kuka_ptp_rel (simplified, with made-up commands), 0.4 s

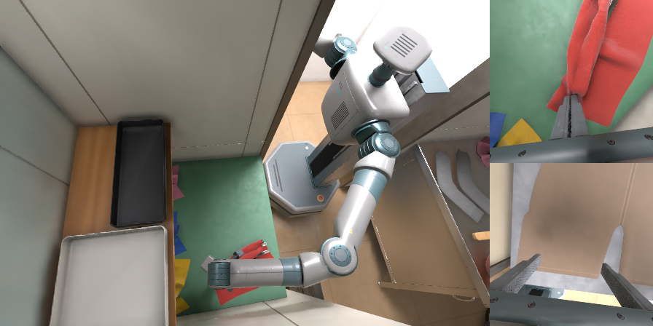R joints 93 51 -83 124 97 -96 74, 492 -239 930, 0 0 -100, 0 -100 0, 128. L joints 93 55 -103 62 96 -82 -129, 681 570 826, 0 1 -100, -71 71 1, 2. Torso joints 613. Base. Camera 697 551 1850, -16 -38 -91, -98 14 12

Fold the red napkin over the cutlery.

L: PTP_REL {A1 -0.23, A2 0.38, A3 0.04, A4 0.58, A5 -0.15, A6 0.24, A7 0.22}
L: GRIP(3.1)
